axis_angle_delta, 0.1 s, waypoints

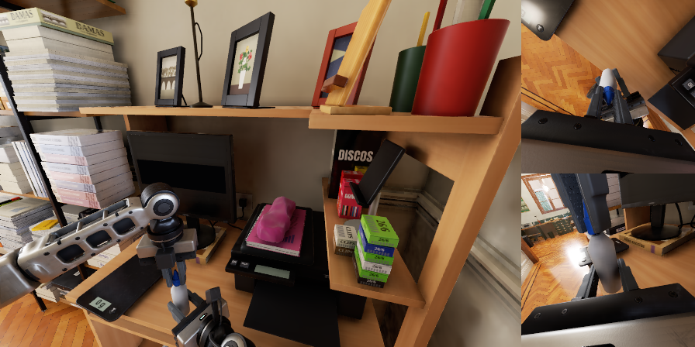R 420 308 845, 41 90 -14, 91 -41 0, 34. L 416 304 923, 1 0 -100, 44 -90 0, 18. Camera 130 24 1315, 91 24 -34, 25 -97 0

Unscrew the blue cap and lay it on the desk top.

right position: 0.0 0.0 0.1; rotation: 0.31 0.19 0.93 0.6; gripper: 2.7
left position: 0.0 0.0 0.0; rotation: 0.00 0.00 1.00 27.0; gripper: 1.1
